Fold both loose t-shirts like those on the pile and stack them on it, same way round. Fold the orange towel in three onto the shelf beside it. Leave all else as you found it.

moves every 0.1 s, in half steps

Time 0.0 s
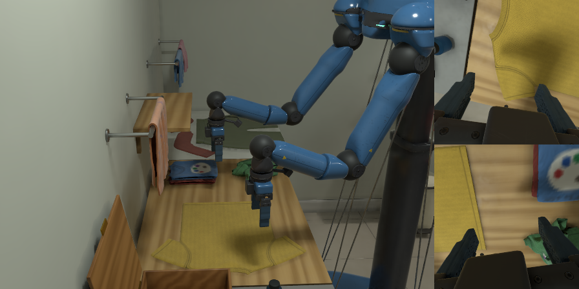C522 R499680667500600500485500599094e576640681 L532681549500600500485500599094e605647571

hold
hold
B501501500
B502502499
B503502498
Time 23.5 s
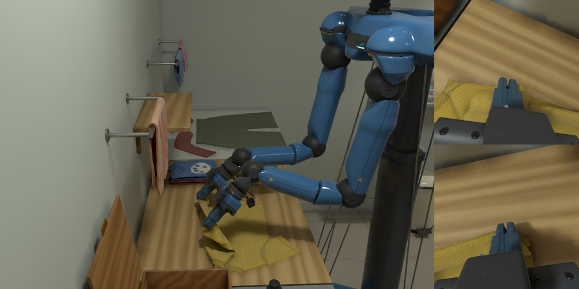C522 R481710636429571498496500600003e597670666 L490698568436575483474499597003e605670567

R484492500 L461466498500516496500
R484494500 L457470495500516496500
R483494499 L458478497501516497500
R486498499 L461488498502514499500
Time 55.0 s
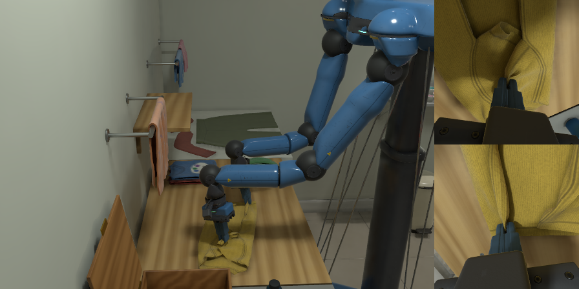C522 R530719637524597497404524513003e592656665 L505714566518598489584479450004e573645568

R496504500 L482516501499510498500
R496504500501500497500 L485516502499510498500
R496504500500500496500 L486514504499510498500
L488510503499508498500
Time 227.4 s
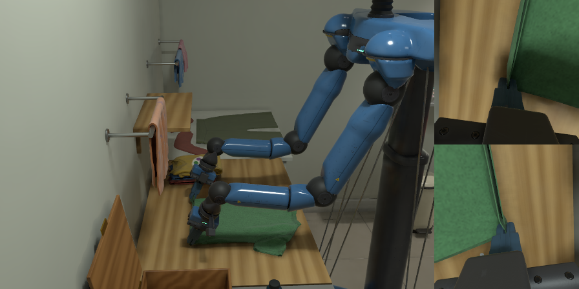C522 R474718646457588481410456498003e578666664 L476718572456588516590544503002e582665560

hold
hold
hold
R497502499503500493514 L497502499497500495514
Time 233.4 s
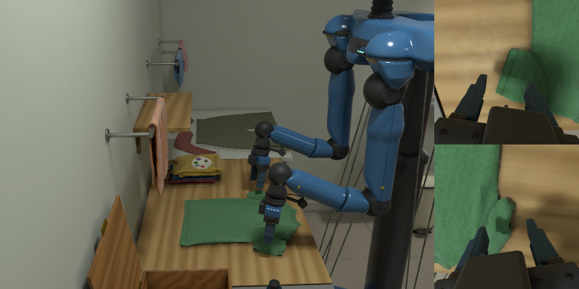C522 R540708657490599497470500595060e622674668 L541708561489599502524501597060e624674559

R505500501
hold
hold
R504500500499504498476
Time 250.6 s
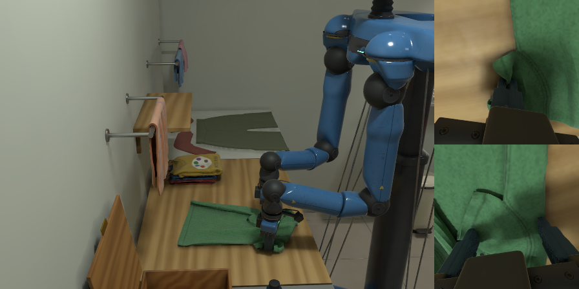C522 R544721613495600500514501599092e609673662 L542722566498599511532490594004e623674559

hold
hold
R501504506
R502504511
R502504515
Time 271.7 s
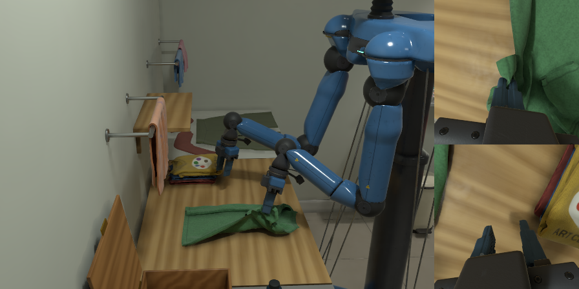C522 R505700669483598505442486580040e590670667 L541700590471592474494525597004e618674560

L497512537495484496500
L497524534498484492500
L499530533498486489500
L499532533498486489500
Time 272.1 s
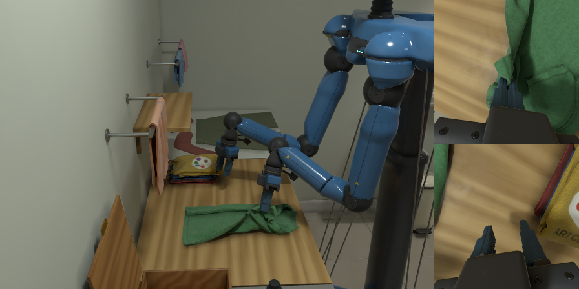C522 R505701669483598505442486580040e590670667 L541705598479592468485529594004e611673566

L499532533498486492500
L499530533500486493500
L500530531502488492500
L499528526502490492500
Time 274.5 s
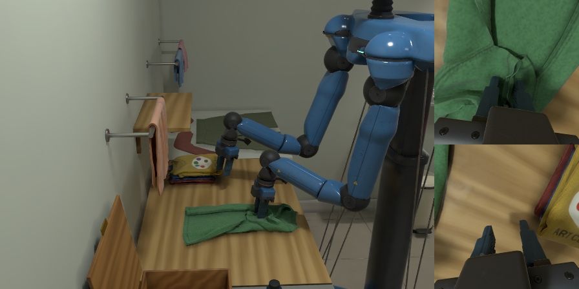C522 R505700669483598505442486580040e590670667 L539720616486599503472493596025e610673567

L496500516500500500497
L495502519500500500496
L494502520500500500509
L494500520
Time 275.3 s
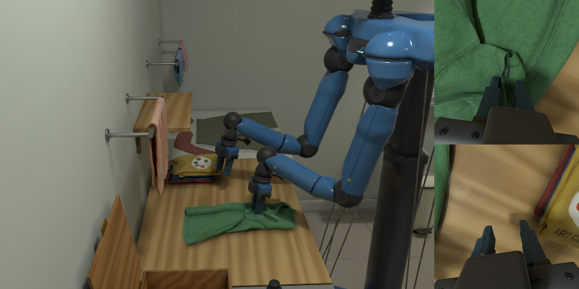C522 R505701669483598505442486580040e590670667 L537720623486599502473494596024e606672571

L515468482488502503500
L516464481488502503500
L515466482488504503500
L513470483488504503500
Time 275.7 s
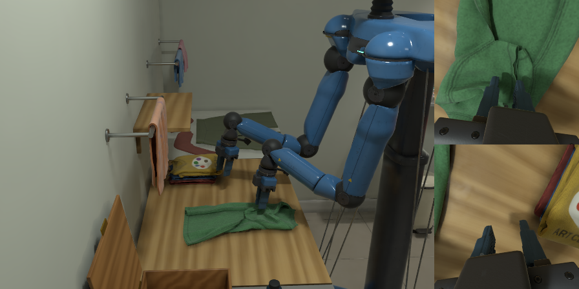C522 R505700669483598505442486580040e590670667 L540711619483598493475503597024e607672570

L508482490
hold
hold
L486496488500498500505
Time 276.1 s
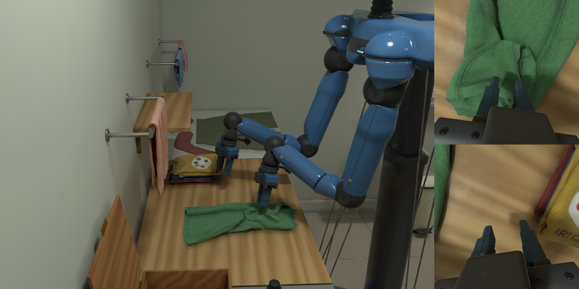C522 R505701669483598505442486580040e590670667 L541709618483598490476505597024e608672570

L474490476503496501503
L465488470
L458486465502496499504
L450486460503494501500
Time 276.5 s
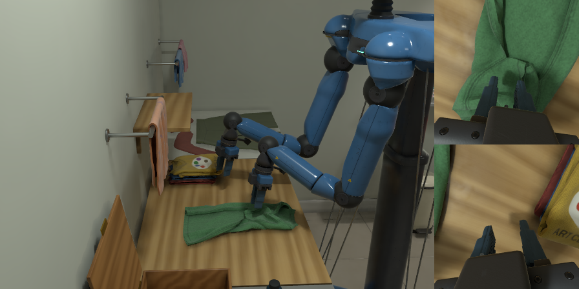C522 R505700669483598505442486580040e590670667 L534707611483598491473504596027e605672570

L444488457503494501503
L439490453503494501500
L433490451503494501503
L429494452503494501500
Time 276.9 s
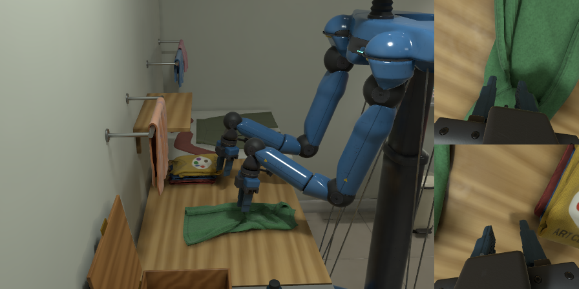C522 R505700669483598505442486580040e590670667 L520705601483598493469501595031e598671570

L426498451503494498500
L424502452503492498500
L424506455505490497503
L428512457505492497500
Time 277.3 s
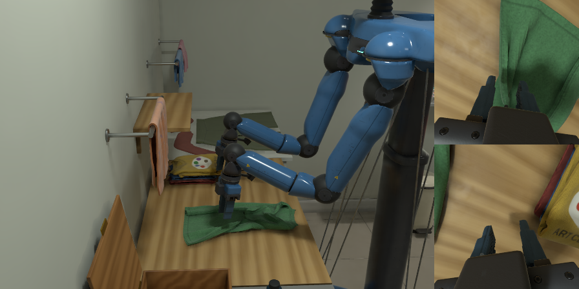C522 R505701669483598505442486580040e590670667 L506705591486599495464499593034e586667570

L430514461505492497500
L432518464504492495500
L436520468502494496500
L443520471503494498500
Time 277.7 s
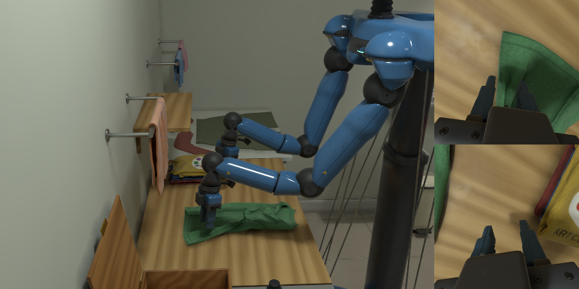C522 R505700669483598505442486580040e590670667 L488709582490599498458497591034e572660568

L449520477503494498504
L456518482503494498500
L467514485
L483506491
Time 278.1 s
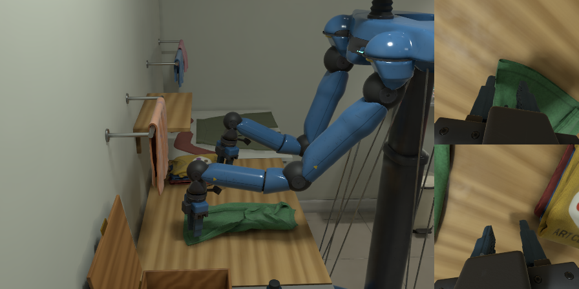C522 R505701669483598505442486580040e590670667 L479714577492600500454496589038e563654567

hold
hold
L501500502
hold
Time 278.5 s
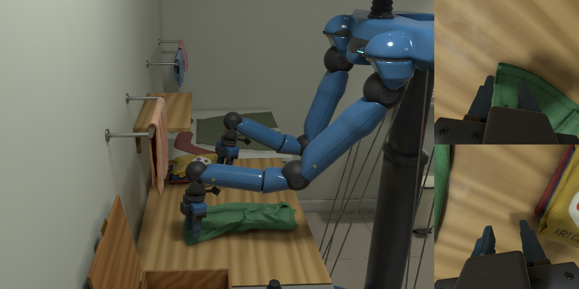C522 R505701669483598505442486580040e590670667 L478714577492600500454496589038e562654567

hold
hold
L499508498500500500503
L499518498
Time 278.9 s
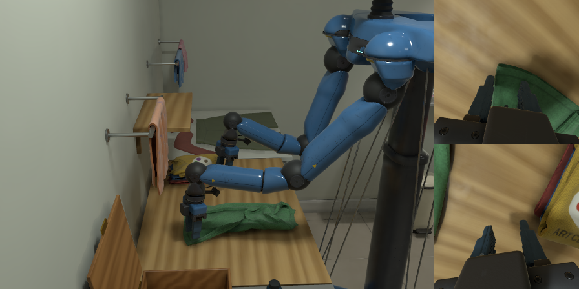C522 R505701669483598505442486580040e590670667 L478715577492600500454496589038e562653567

L499526498
L499530498
L498528497500500500503
L498522497500500500495
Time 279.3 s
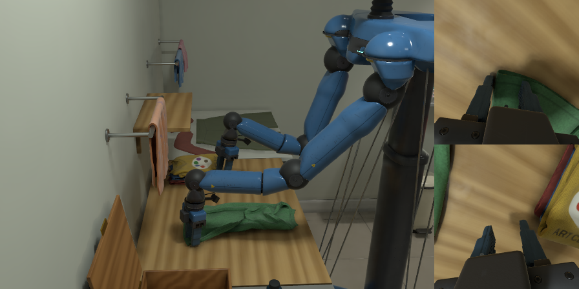C522 R505701669483598505442486580040e590670667 L477721576492600500454496589041e561653567

L500512500
L501504502500500500489
L499502503
L498502504501500502484
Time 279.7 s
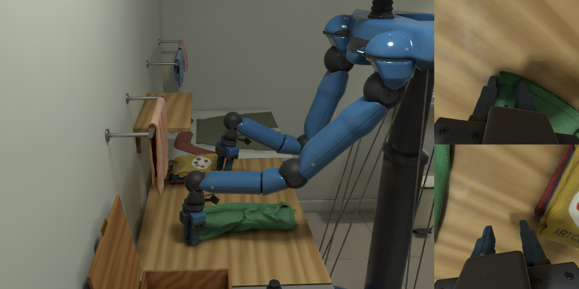C522 R505700669483598505442486580040e590670667 L477722577492600500454496589025e560652567

L498502504
L499502505503500501494
L497502507
L499502505503500501495
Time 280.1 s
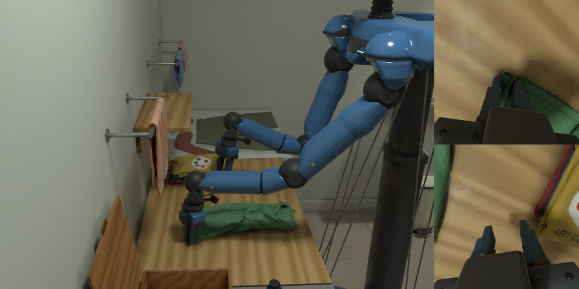C522 R505700669483598505442486580040e590670667 L476722578491600502454494589014e560652567

L499502505
L498502504503500501495
L497502507504500502500
L497502507504500502497
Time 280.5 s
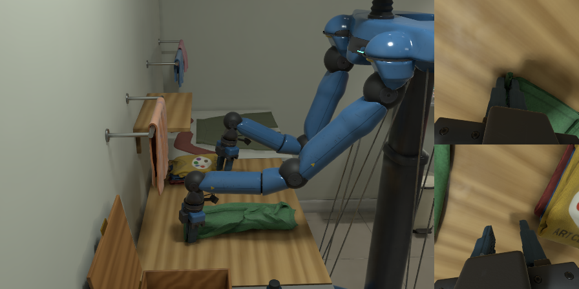C522 R505700669483598505442486580040e590670667 L476722579490599504454491589005e560652567

L497502507504500502500
L499502505503500501503
L499502503
hold
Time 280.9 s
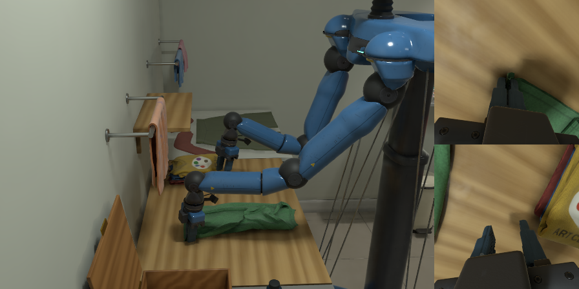C522 R505700669483598505442486580040e590670667 L475722580489599506454490588006e560652567

hold
L500502500500500500495
hold
L499500503
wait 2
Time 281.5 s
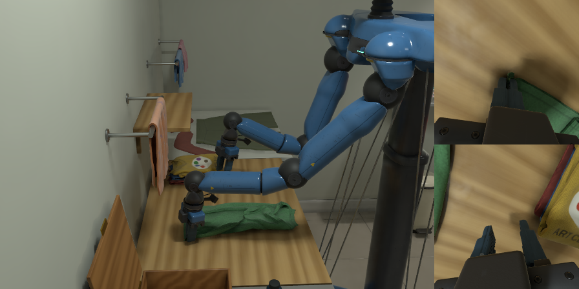C522 R505700669483598505442486580040e590670667 L475722580489599506455490588004e560652567

hold
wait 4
L499498498497502502500
L496496498494504501500
L497494499491506501500
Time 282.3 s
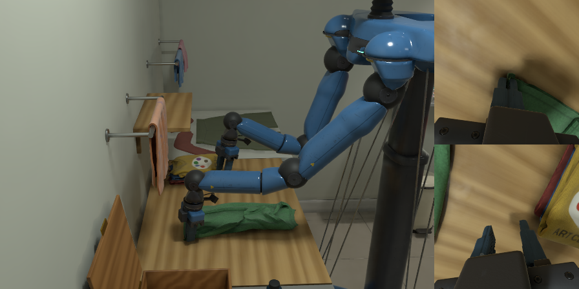C522 R505700669483598505442486580040e590670667 L475722580489599503457492590004e560652567

L495492499489508502500
L495490499489508502500
L496488500488508503500
L494488501488510503500
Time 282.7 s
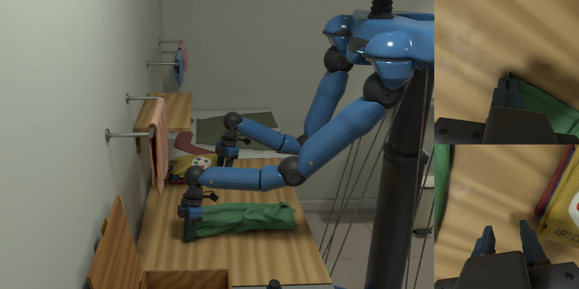C522 R505701669483598505442486580040e590670667 L474720580487599495462499593004e560651569

L495486503488510503500
L492484507486512504500
L493486511485512502500
L492484514485512502500
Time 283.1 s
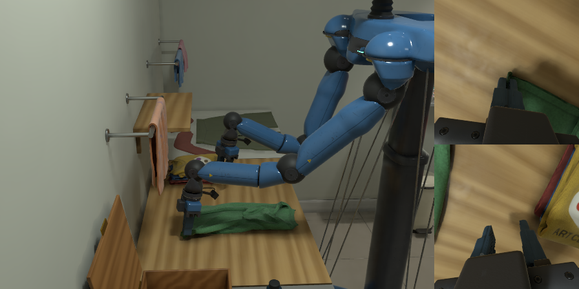C522 R505700669483598505442486580040e590670667 L472717581484598488470507595004e559650572

L493486516485512502500
L493488516486512504500
L494488518488514503500
L496488516487512501500
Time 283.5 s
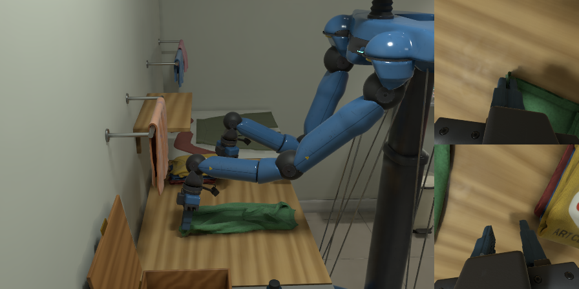C522 R505701669483598505442486580040e590670667 L471714585481596478480518596004e559649576

L497492518487512501500
L498504520488512500500
L498514520489510497500
L498518520491508496500
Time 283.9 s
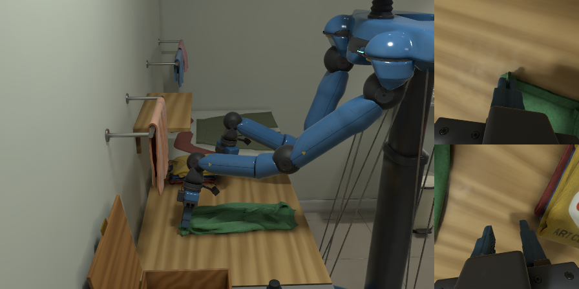C522 R505700669483598505442486580040e590670667 L470715589479594472487526596004e557646580

L498522520493506497500
L500522519496504498500
L500518516501504497500
L501512509
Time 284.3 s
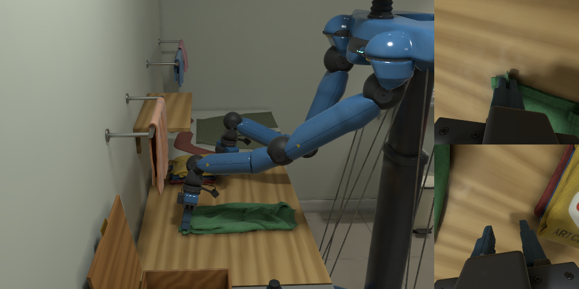C522 R505701669483598505442486580040e590670667 L470720593481593470491529595004e553640584

hold
hold
hold
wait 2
L500500504512502500514
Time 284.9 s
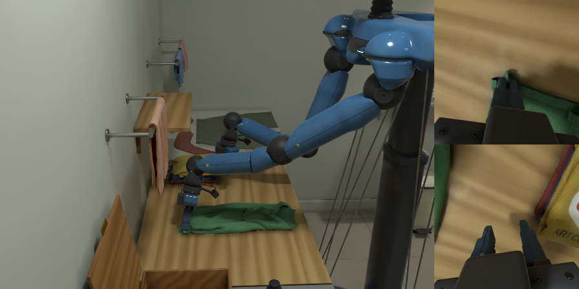C522 R505701669483598505442486580040e590670667 L470720593481594470491528595004e552639584

L500500507525506499513
L500500507531508500500
L501500509533508501521
L501500509533506501500
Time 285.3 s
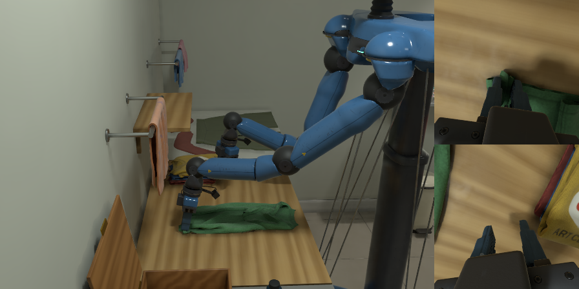C522 R505701669483598505442486580040e590670667 L470720595480597489495511599018e557647578

L501498509529506501500
L500498507517504501500
hold
L500500507
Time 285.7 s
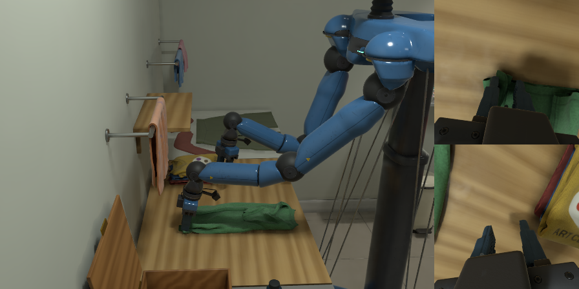C522 R505700669483598505442486580040e590670667 L470720597479598506499493600025e559650574

L500500512
L499500514
L500500516
L500500516
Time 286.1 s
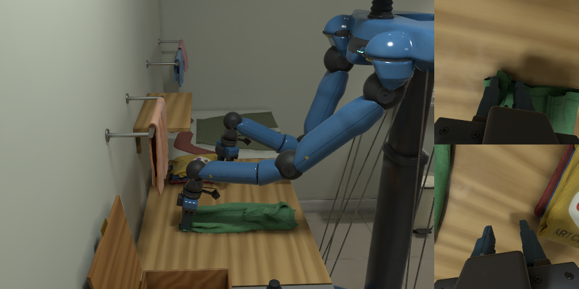C522 R505701669483598505442486580040e590670667 L470720599479598506499494600025e558649576

L500500516
L499500514
R500498500500500500503 L501498513
R496498498500496500500 L501484509493498500500
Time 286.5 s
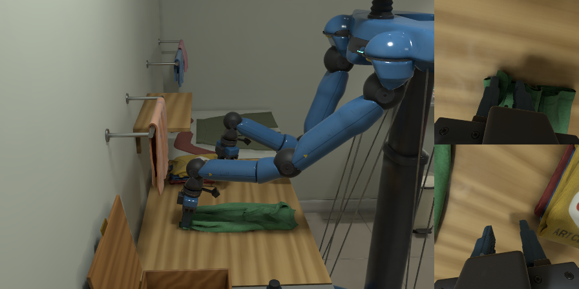C522 R505700669483598505442486580040e590670667 L470720603479598506499494600025e558647577

R493500497501494502500 L500472504487496498500
R491500496501492502500 L499466503486496499500
R491500496501492502496 L501470502486498499500
L500482500491498501500
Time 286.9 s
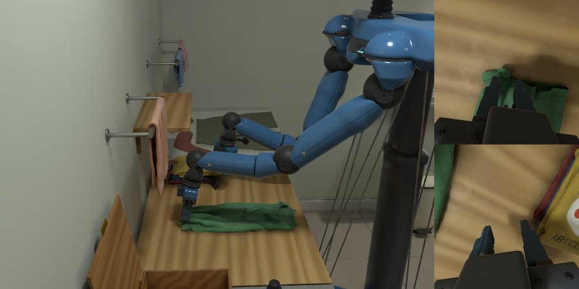C522 R503700668482598505438485577043e589670667 L470714604479598496497504600025e557646581

hold
R500498500500500500505
L500498500
R500500500
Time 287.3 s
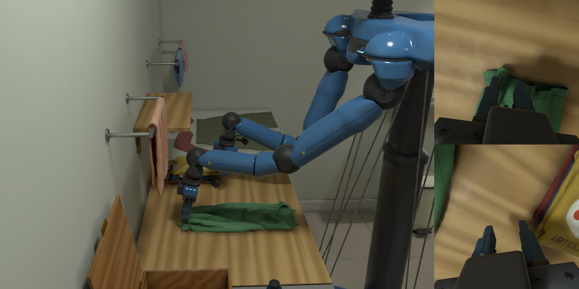C522 R503700668482598505438485577038e589670667 L470713604479598494496505600025e557646581

hold
hold
hold
R495498496501494502500 L502496496498506501504
R489498493502490503500 L508492493498512501500
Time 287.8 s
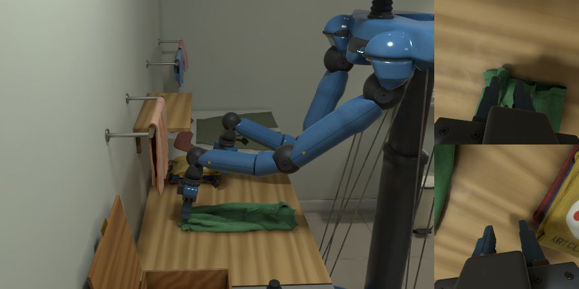C522 R503700668481598505436484575038e589670667 L470712603479598494498505600025e557646581

R485500490500488504500 L510492489498514501500
R485500490500488504500 L510490489498516504503
R484498489502486503500 L509488488498518504500
R485498486503486505500 L511486487497520502500
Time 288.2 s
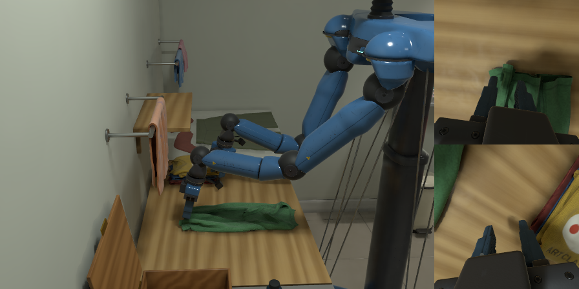C522 R499700665478597504430482569038e588670666 L472710601476597495510507599028e562651579

R482498483501486506500 L511486487496524505500
R481500481502484503500 L511486487496526505500
R481498481503482505500 L511488487496526505504
R480498479501482506500 L510488489496526505500
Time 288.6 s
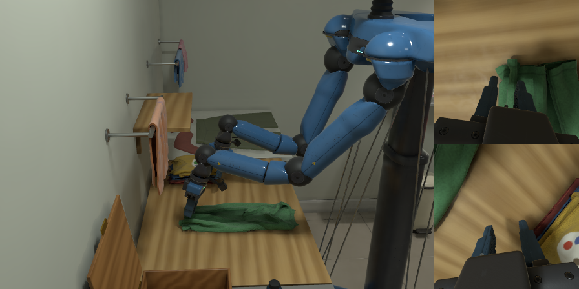C522 R495700661474596503423477559038e586669665 L474707598472596498528511595028e567655576

R481500476501484506500 L509488492496528505500
R480500475503484505500 L506490494495530503503
R482498474503482505500 L504492495492532502500
R481498472501480506500 L503496498490532503500
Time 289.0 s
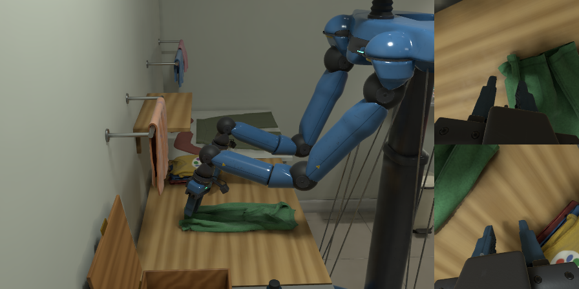C522 R491700656470595501417473548038e584668664 L475705597469595500549516586031e570658574

R481500472501482506500 L503496498489530504500
R480500470501482506500 L503494498489530504500
R481500469503482505500 L503494498489532504505
R481498469503482505500 L503496498489532504500
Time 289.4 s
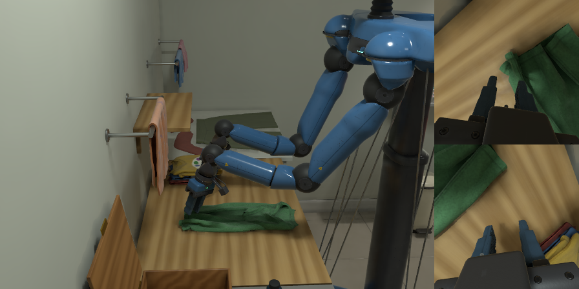C522 R486701649466594498412469535038e582667662 L476704596466594500568524570031e572660574

R483498468501482506500 L503496498489532504500
R483500468503482505500 L502494499489532504503
R484500470505484504500 L502496499489530504500
R486500469505486504500 L502496499490528503500
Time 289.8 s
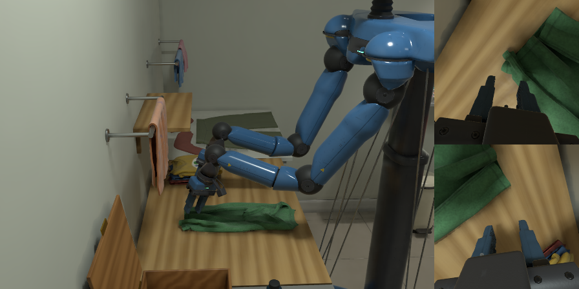C522 R482700642463593496409465522038e580666660 L477703596463593501581532549035e574661573

R487502466504486502500 L502498499489528502500
R487502466504486502500 L500498500490528503500
R488502465505486504500 L500498500490526503500
R489502467505486504500 L502498499492524502503
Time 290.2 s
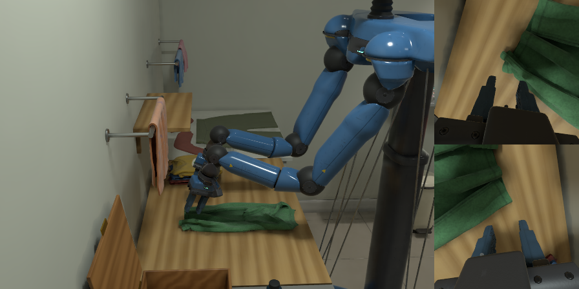C522 R479701635462592495408462511038e577665657 L477703596461592502589537528034e575662572

R490504468504488502500 L500498500492522502500
R491504470504490502500 L500498500492520502500
R492502472504490502500 L501498502494518501500
R492502475502490503500 L501500502495516503500
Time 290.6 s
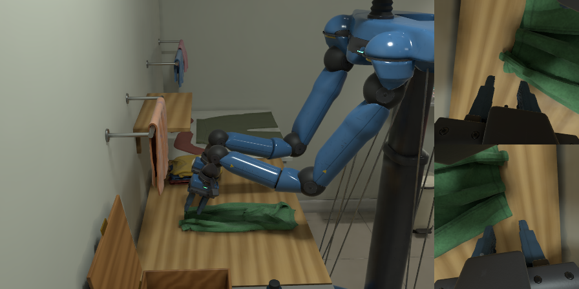C522 R477702628460592494408460502038e576664655 L477702596460592503591539512037e576662572

R494502478501492502500 L500500500495514503500
R496502481503494501500 L500500500497512502500
R497500488 L500498500
R498498497 L502498499500502500504
